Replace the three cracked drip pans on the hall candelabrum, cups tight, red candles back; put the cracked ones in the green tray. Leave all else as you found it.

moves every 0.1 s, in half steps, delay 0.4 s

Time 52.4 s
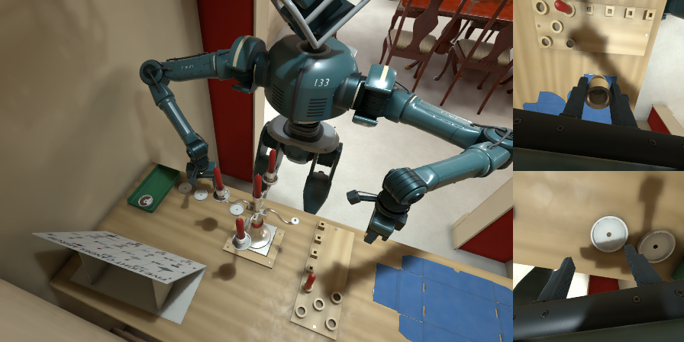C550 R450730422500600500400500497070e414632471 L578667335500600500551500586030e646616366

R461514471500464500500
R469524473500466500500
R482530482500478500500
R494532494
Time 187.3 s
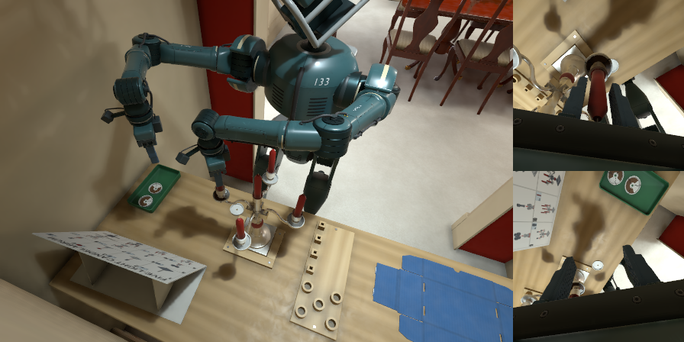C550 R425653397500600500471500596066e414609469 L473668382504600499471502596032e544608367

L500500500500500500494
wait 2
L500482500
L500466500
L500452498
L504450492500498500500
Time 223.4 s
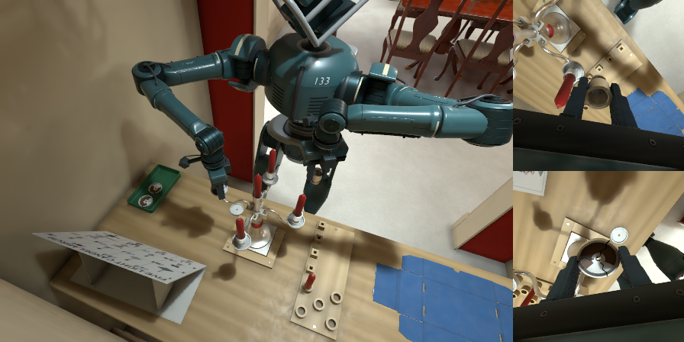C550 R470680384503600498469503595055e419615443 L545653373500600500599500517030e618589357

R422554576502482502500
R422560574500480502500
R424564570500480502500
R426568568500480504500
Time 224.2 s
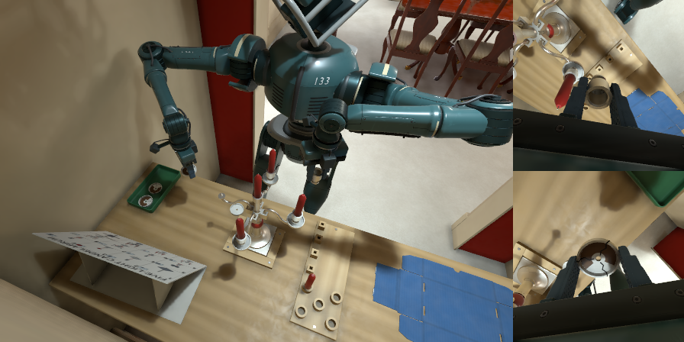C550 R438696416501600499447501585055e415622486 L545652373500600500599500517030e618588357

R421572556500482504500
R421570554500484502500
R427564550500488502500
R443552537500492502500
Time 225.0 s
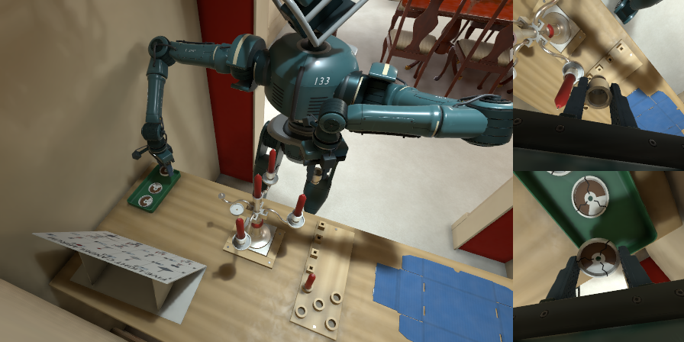C550 R407724439499600500429499570055e418624497 L545653373500600500599500517030e617588357

hold
hold
R502514498
R502530496502500498500
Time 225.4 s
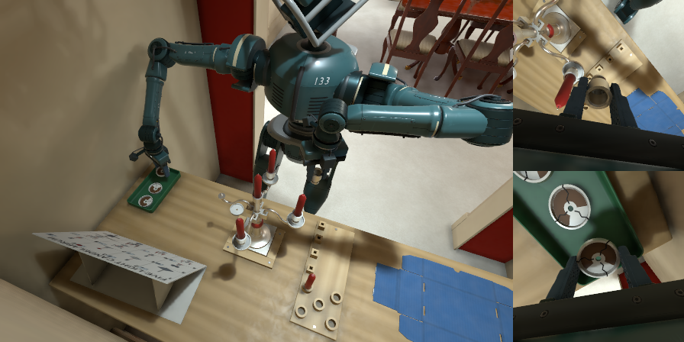C550 R403729442499600500427499568055e417625496 L545653373500600500599500517030e617588357

R502538496e489508464
R500534498500500500500
R500522498
R502518502
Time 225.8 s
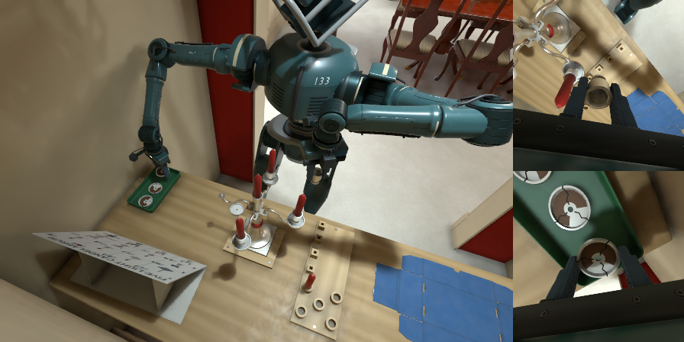C550 R403731441499600500427499568055e417626494 L545652373500600500599500517030e617588357

hold
hold
hold
R500500500500500500510
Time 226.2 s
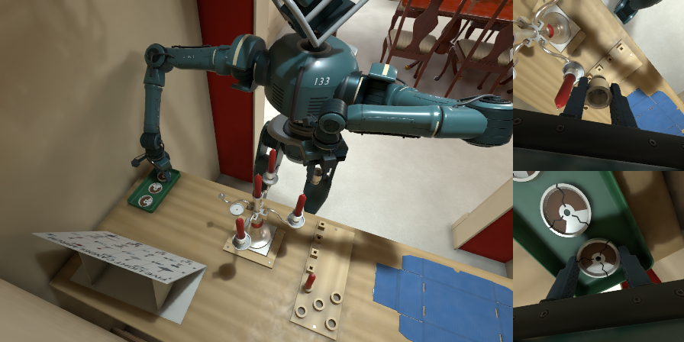C550 R403738441499600501427499568055e415628489 L545653373500600500599500517030e617589357

R500500500500500500508
hold
hold
R500496500
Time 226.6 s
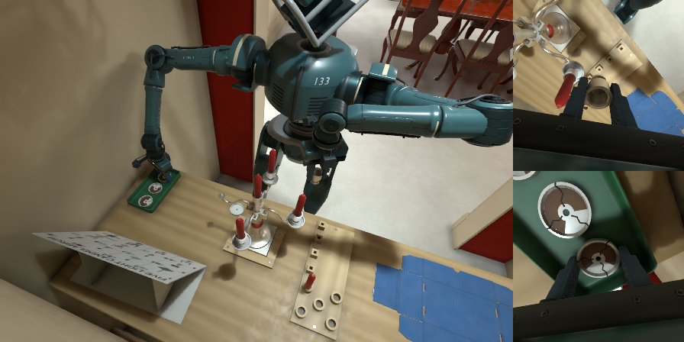C550 R403738441499600501427499568055e415628489 L545653373500600500599500517030e617589357

R500482500
R500464500500500500507
R504452500500498500500
R516448498500492498500
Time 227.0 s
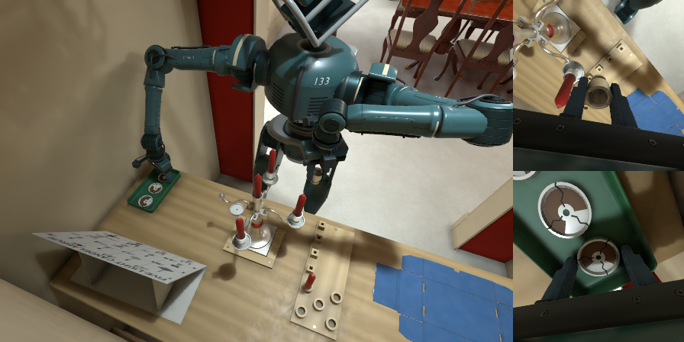C550 R403738441499600501427499568063e415628489 L545653373500600500599500517030e617589357

R548454491498480498500
R580464484498468498500
R604476480496456496500
R615486475496446494500
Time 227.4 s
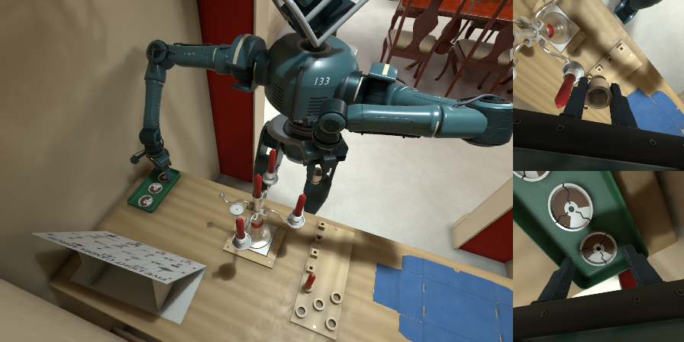C550 R404729441499600501425499566070e417625496 L545653373500600500599500517030e617589357

R617496469494438494500
R617504463492432496500
R613508457490430496500
R609512453492430496500e484522422
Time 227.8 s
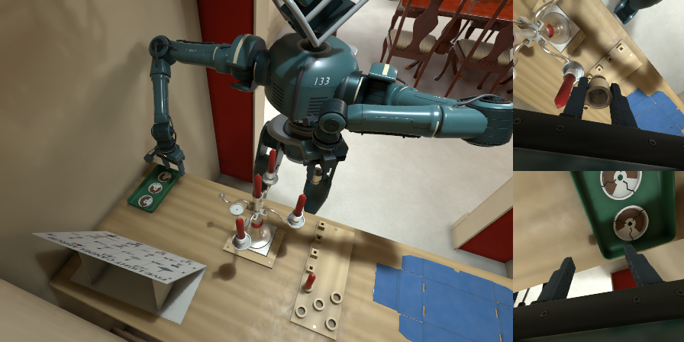C550 R424723437502600498409502541070e418624498 L545653373500600500599500517030e617589357

R607514447490432496500e488522402
R605516441490432498500
R602516436488434498500
R598516430488438498500
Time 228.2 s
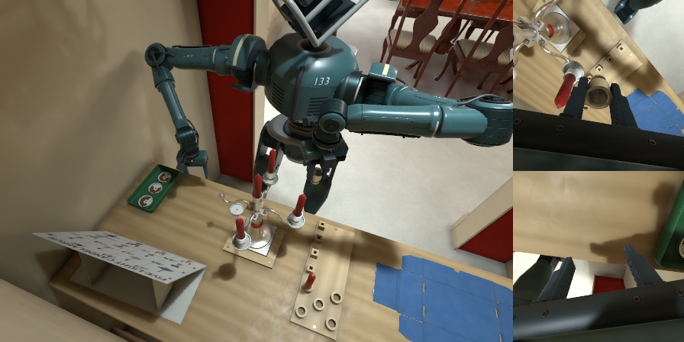C550 R448725428506600494401505491070e415628485 L545652373500600500599500517030e617588357

R590512426490448500500e523528381
R582510428492456500500e529520387
R561506443494470500500
R539504461494482500500
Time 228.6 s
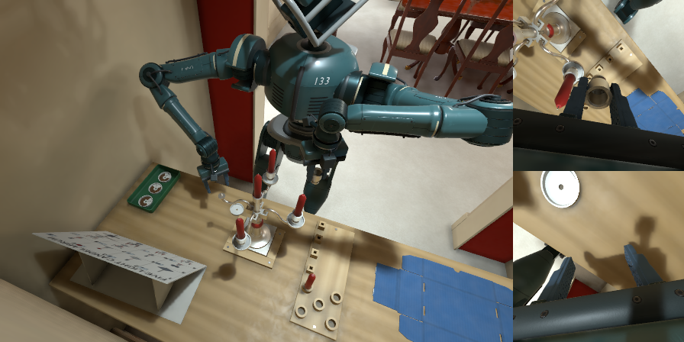C550 R469728414510599490416503446070e415635462 L545653373500600500599500517030e617588357

R518502482
R506502492
hold
hold
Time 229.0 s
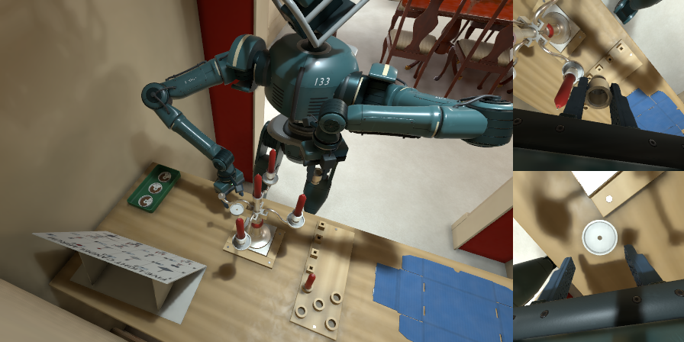C550 R482730402512599489431500428070e421639444 L545653373500600500599500517030e617589357

R502520494
R504542486
R504546486
R504538492
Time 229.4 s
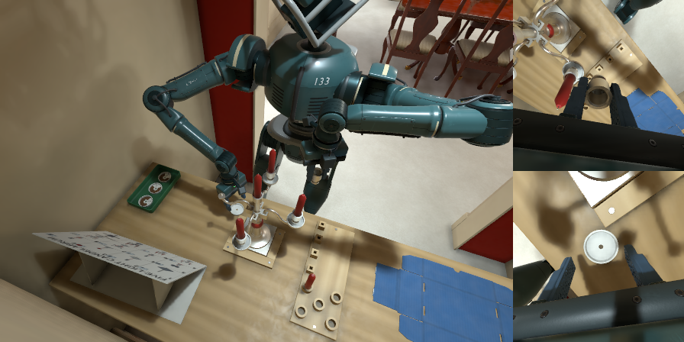C550 R483730401512598488431500427070e421639443 L545653373500600500599500517030e618589357

R504520498500498500500
R500508500
hold
R500500500500500500482
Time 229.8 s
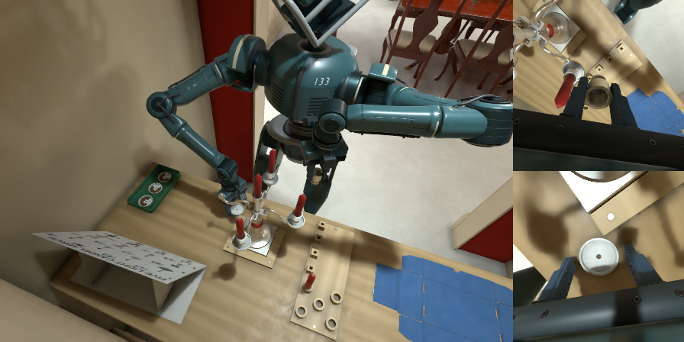C550 R484738399512598488431500427070e424644440 L545653373500600500599500517030e618589357

hold
hold
hold
R500500500500500500496
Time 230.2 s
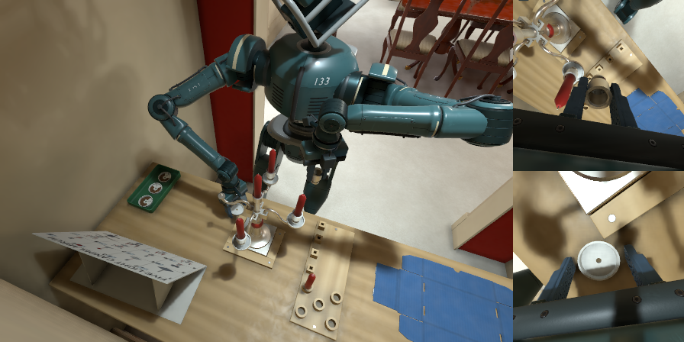C550 R484740399512599488432500427067e425645440 L545653373500600500599500517030e618589357

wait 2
R498484504
R492468510e486474510
R479462531500498498500
R465464553500492498500
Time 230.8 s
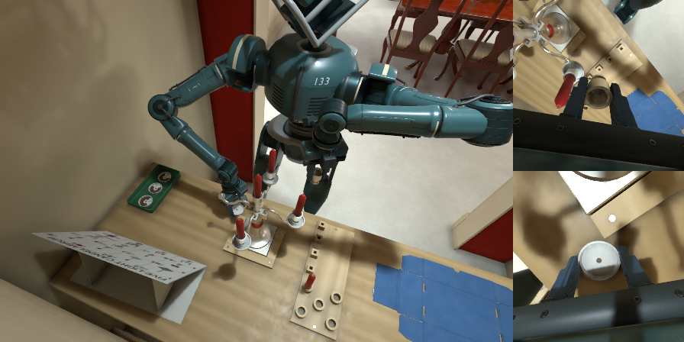C550 R484740399512599488432500427054e425645440 L545653373500600500599500517030e618589357

R446454569500486500500
R434440570500484500500
R427424556502480500500e471446623
R427410534502478500500e483446618
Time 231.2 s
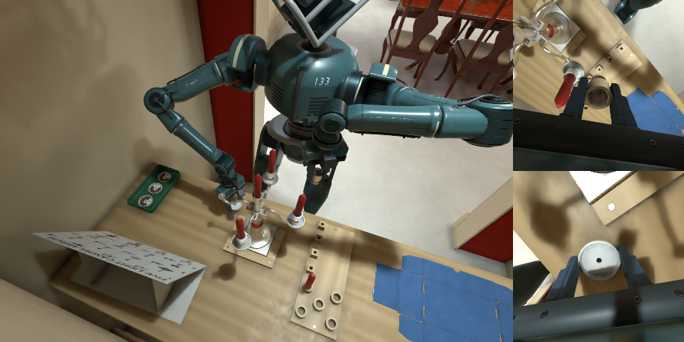C550 R480733405514598488434500425054e420639447 L545653373500600500599500517030e618589357

R434398508500476500500e494450592
R448392483500474498500e499456556
R463392457500474498500e500466514
R478398436500476500500e499466472
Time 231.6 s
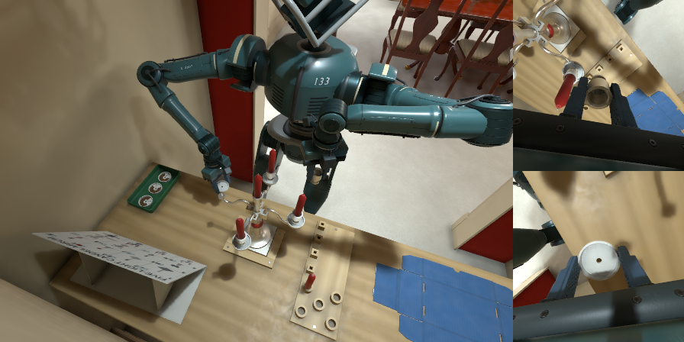C550 R465717417515598490445500417054e414627471 L545653373500600500599500517030e618589357

R500410418500476500500e498468434
R518422404498476498500e504466408
R538442399498480498500
R548460405498484498500
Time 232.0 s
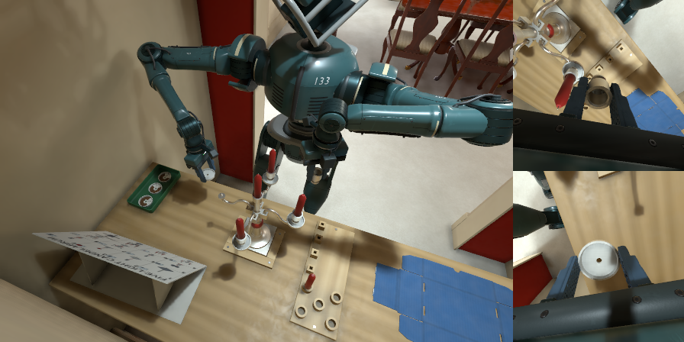C550 R457695410518598492460500408054e413619476 L545652373500600500599500517030e617588357

R544482427500490500500
R533494451498494500500
R517500476
hold
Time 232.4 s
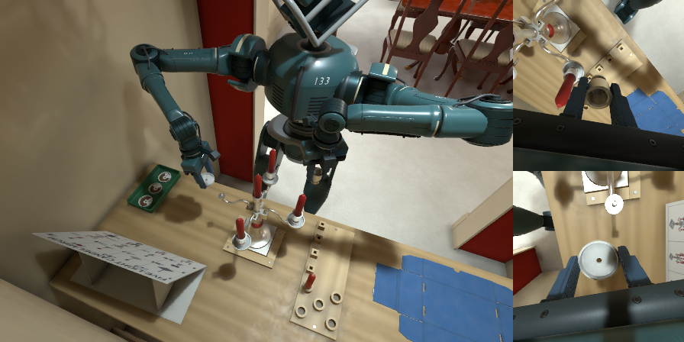C550 R464682390520598495475500403054e415613455 L545653373500600500599500517030e617588357

hold
R500500500
hold
R504502500502500498500
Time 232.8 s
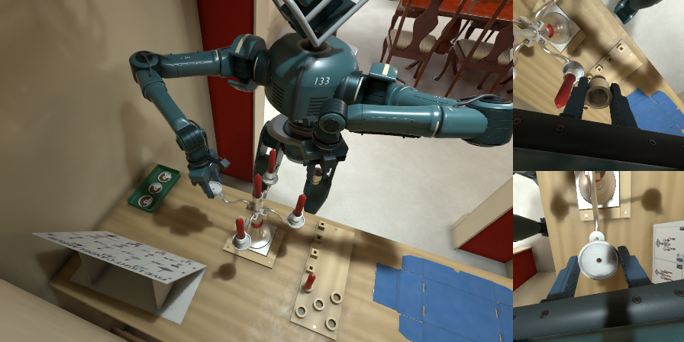C550 R468681383520598495477499403054e418613447 L545653373500600500599500517030e617588357

R508502500
R512504498
R512504498
R512504498
R512502498
R512502498
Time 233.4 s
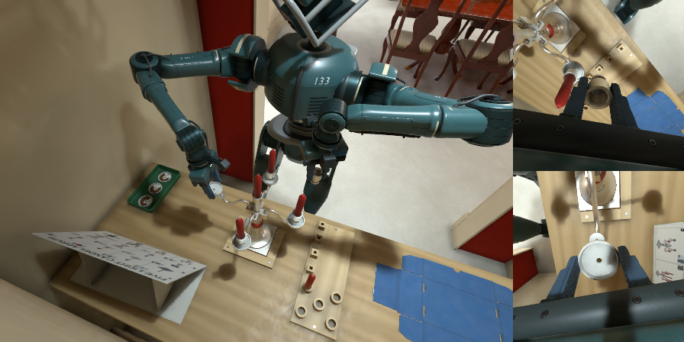C550 R470682383521598495477500403054e418613446 L545653373500600500599500517030e617588357

R510504498
R510504496
R510504496
R508506498
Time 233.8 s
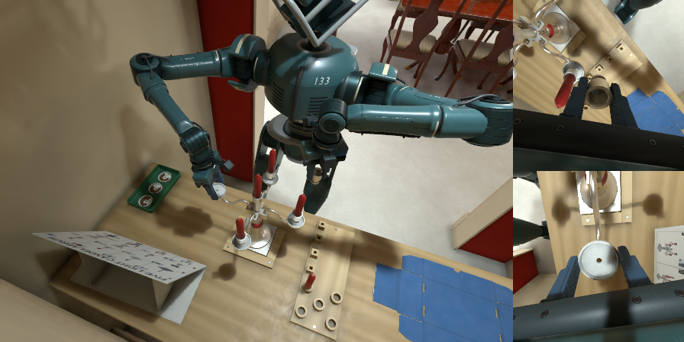C550 R472682382521598495477500403054e419613444 L545653373500600500599500517030e617588357

R504510500
R500512500e502500496
R500512500e502500496
R500510500e500500500
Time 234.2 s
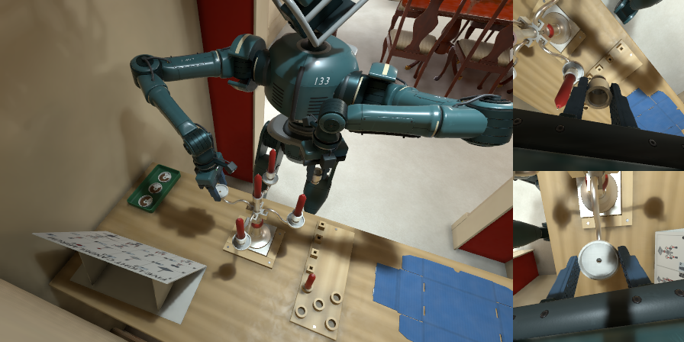C550 R474683381521598495477500403054e419614443 L545653373500600500599500517030e617588357

R500512502
R500510500
R500510500
hold
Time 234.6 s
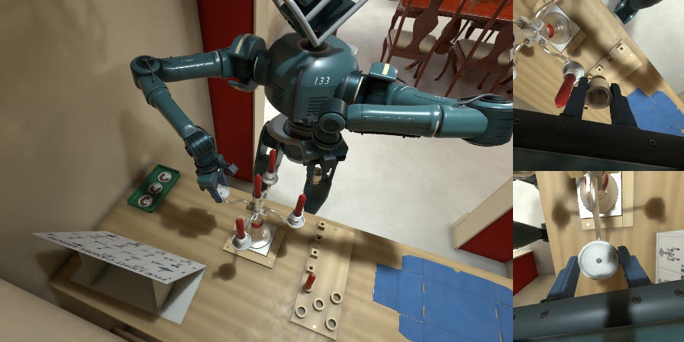C550 R474686381521598495477500403054e420614442 L545653373500600500599500517030e617589357

R500504500
hold
hold
R502502500500500500512
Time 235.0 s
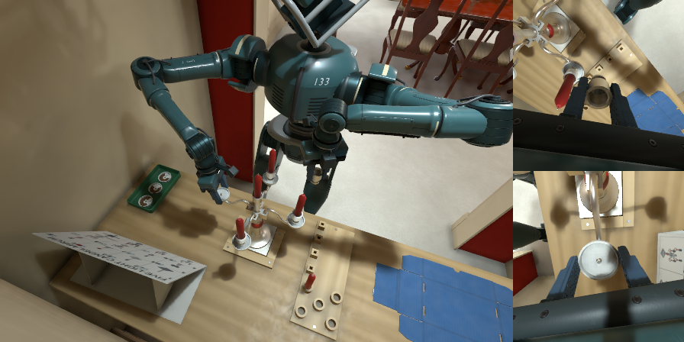C550 R474688381521598495477500403054e420615442 L545652373500600500599500517030e618589357

hold
hold
hold
R500496500
R498484500
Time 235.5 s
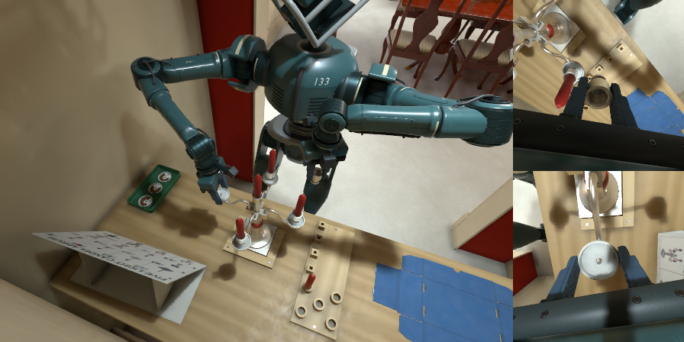C550 R475688381521598495477500403061e420615442 L545653373500600500599500517030e618589357

R496470500 L498498502
R488458504 L488494516500498500500
R476452511502500502500 L471488531500494500500e462472501
R446444521502500506500 L441488545500486500500
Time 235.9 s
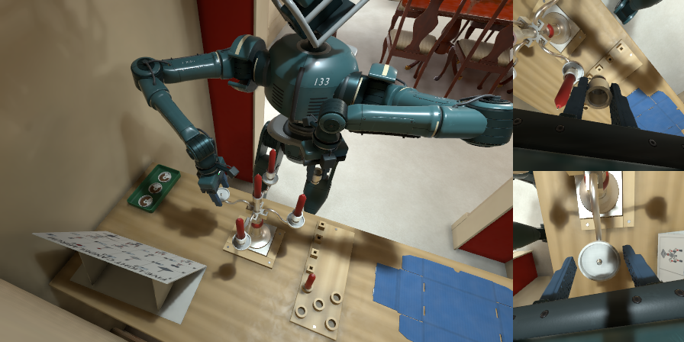C550 R475688381521598495477500403066e420615442 L545653373500600500599500517030e618589357

R421438530502500510500 L413494552500480500500
R403438532502500514500 L393502549500476500500
R397440532504500514500 L385510539500472500500
R393440529504500516500e493480556 L383520525498468500500
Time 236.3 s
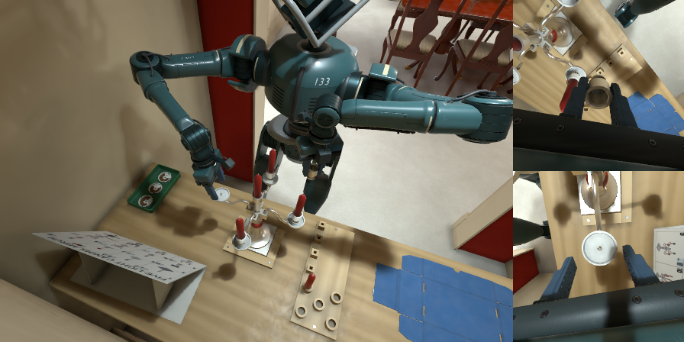C550 R469677384519598496477500403066e418610448 L539651378501600500598499522030e609584357

R391440527504500516500 L380528515498466500500
R395446527504500514500 L384536505498466500500
R403452524504500512500 L386546497498466500500
R422464518502500508500 L390556491498466500500
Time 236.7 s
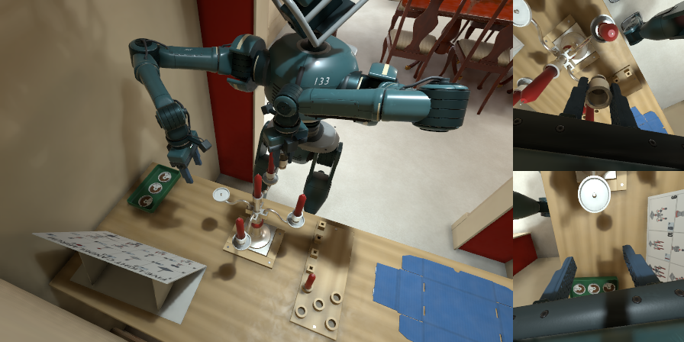C550 R448664390509600498477500403066e415607461 L515653387502600500591498541030e582580359

R446476513502500506500 L396564484498468500500
R474488509 L409572478498472502500
R492496502 L423576476498478502500
L447564477498486500500
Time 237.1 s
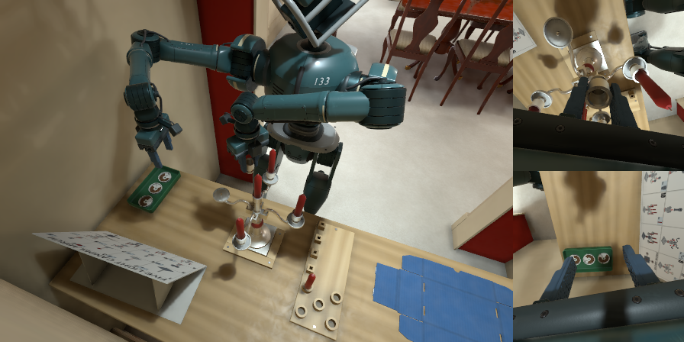C550 R428654396502600500477500403066e415606469 L491662387504600499578498562030e558586365

L470548483498490500500
L488526488
R502500500
hold
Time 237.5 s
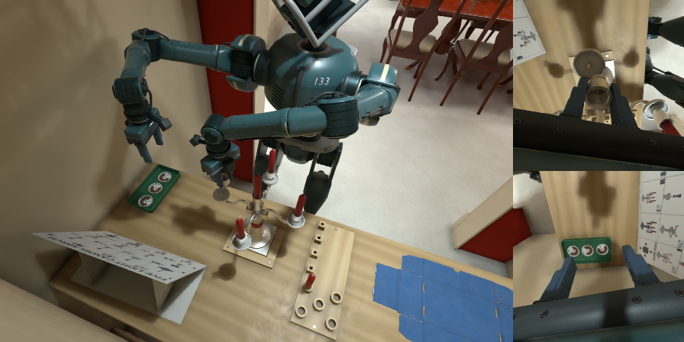C550 R425652397500600500477500403066e415606470 L475677383504600499567498574030e543598370

hold
hold
L500504500
L500508502
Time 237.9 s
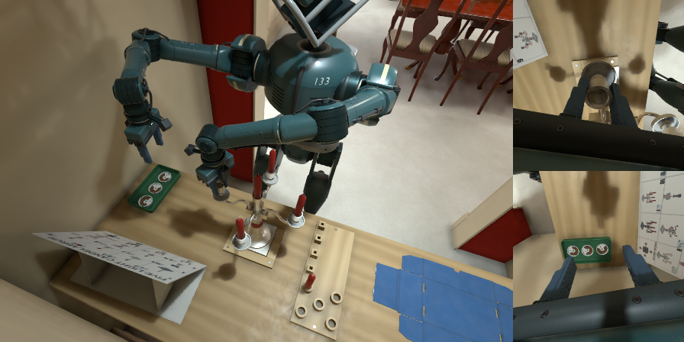C550 R425652397500600500477500403066e415606470 L474680382504600499566499575030e542601371

L498512502
L498510502
L500508500
L502504498
L502504498
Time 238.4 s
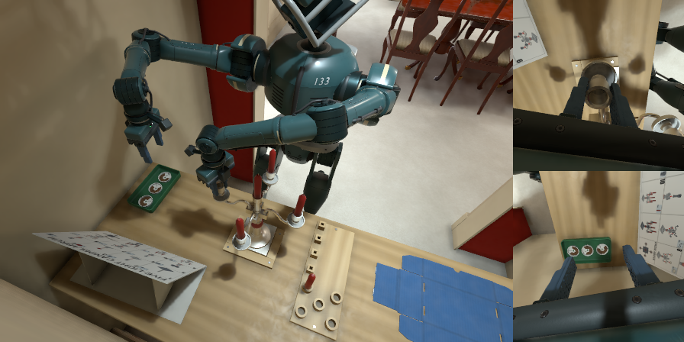C550 R425652397500600500477500403066e415606470 L473681382504600499566499575030e541602371

L502502500
L502502502
L500502502
L500504500
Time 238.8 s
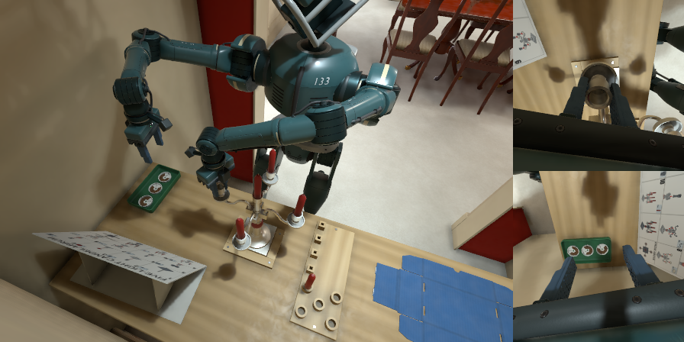C550 R425653397500600500477500403066e415606470 L473682382504600499566499575030e541602371

L500506498
hold
hold
hold
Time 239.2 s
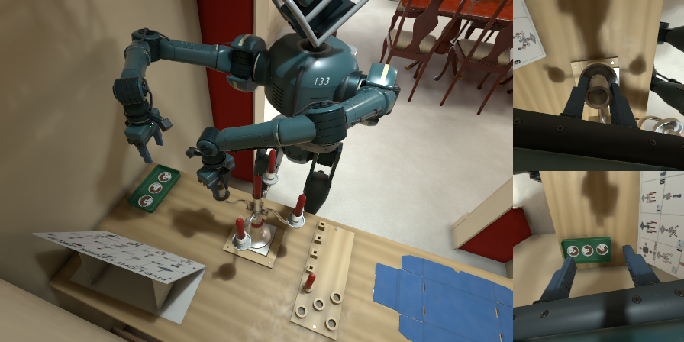C550 R425652397500600500477500403066e415606470 L474683382504600499566499575030e541602371

L500502500502548500500
L500502500504594498500
L500502500504618498500
L500502500504618498500
L500502500504618498500
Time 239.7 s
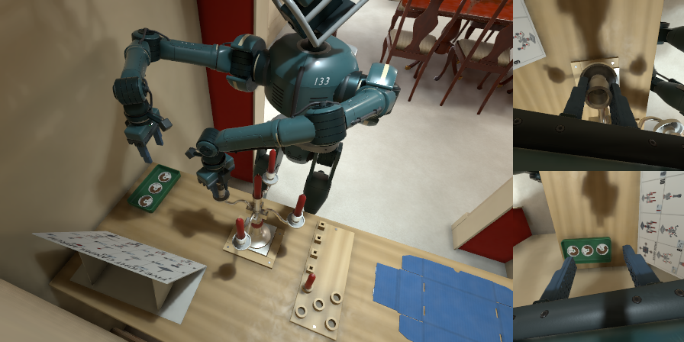C550 R425652397500600500477500403066e415606470 L474683382504600499567498574030e541603370

L500502500504618498500
L500502500506618498500
L500502500506620498500
L498502500504618498500
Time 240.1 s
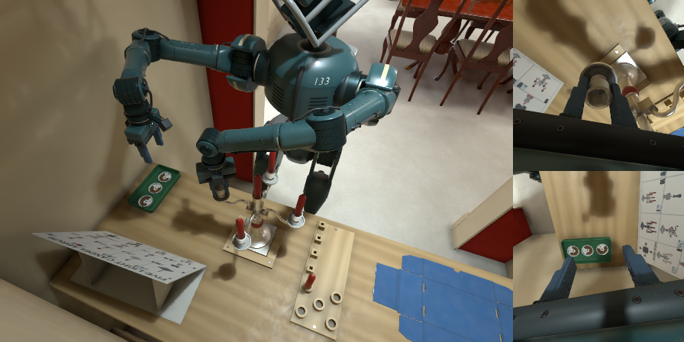C550 R425652397500600500477500403066e415606470 L474683382504600498600496500030e542607369

L498502500504618498500
L498502500504618498500
L498500500506618500500
L498500500506618498500
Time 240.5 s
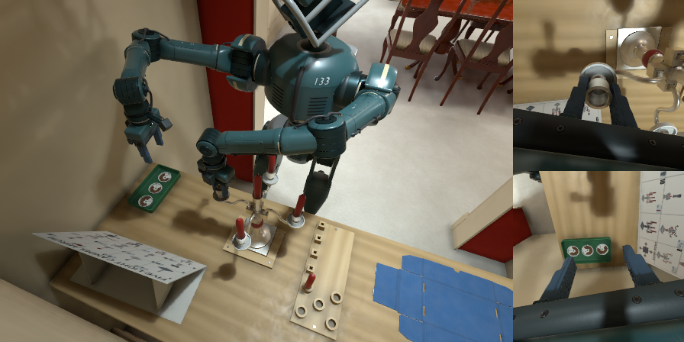C550 R425652397500600500477500403066e415606470 L474684382504600499565496424030e543610367

L498500500504618498500
L498502500504620498500
L498500500504618498500
L498500500504616498500
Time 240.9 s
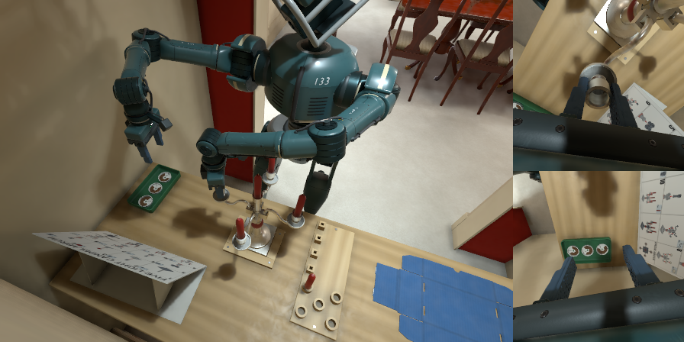C550 R425652397500600500477500403066e415606470 L474684382504600498497499400030e543612367

L498500500506618498500
L498502502506618498500
L498502500504618498500
L500502500504618498500
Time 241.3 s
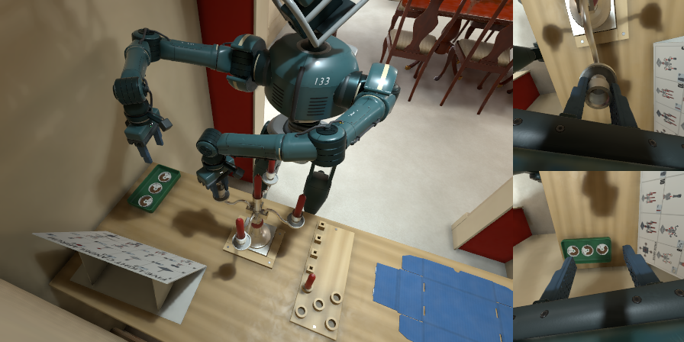C550 R425652397500600500477500403066e415606470 L474684382504600498416502445030e543615366

L500502500504620498500
L500502500504618498500
L500502500504618498500
L500502500506618498500
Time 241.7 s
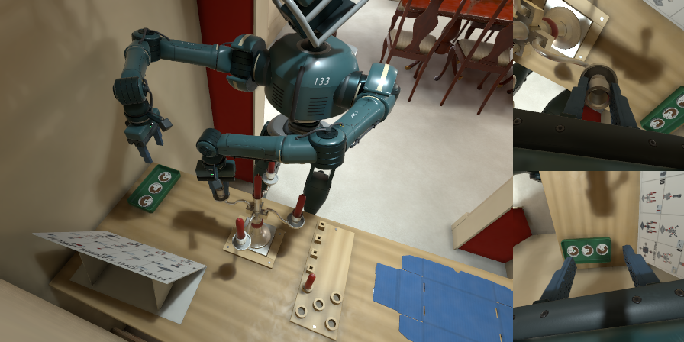C550 R425652397500600500477500403066e415606470 L474684382504600498404504526030e544617366

L500502500506610498510
L500502500502570500508
L500502500500522500500
L500500498498458500500
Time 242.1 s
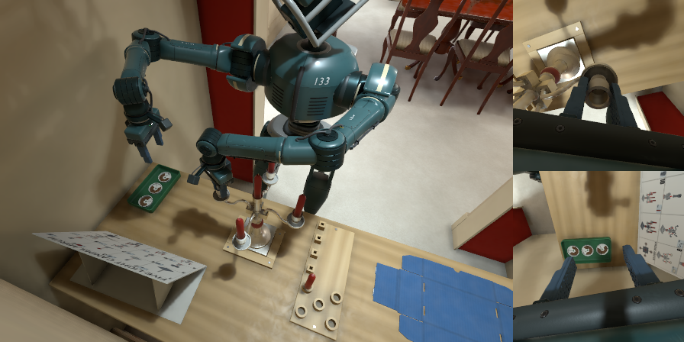C550 R425652397500600500477500403066e415606470 L474684382504600498457503590030e544618365

L500500498498406502500
L500500500496384504500e500490500
L500500500496380504500
L500500502496382502500
